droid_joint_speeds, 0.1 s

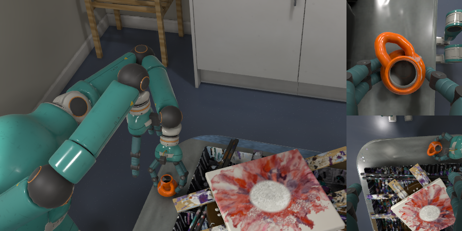R joints 161 39 -83 72 129 -106 -17, 439 28 376, 0 0 -100, 0 100 0, 126, tips 0 -75 146, 12 74 147, -12 74 147. L joints 69 91 -41 129 -79 64 -125, 406 200 29, 1 -42 -91, -100 -2 0, 59, tips 0 37 145, 12 -38 147, -12 -40 147. Torso joints 329. Camera 872 -807 1339, -28 68 -67, 95 31 -8

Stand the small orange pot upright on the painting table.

[0.00, 0.00, 0.00, 0.00, 0.00, 0.00, 0.00, 0.00, 0.000, 0.000, 0.000, 0.000, 0.000, 0.000, 0.000, 0.000, 0.000, -0.03, -0.03, -0.03, -0.01, -0.06, -0.03, 0.00, 0.65, 0.000, 0.000, 0.000, 0.000, 0.000, 0.000, 0.000, 0.000, 0.000, 0.000]
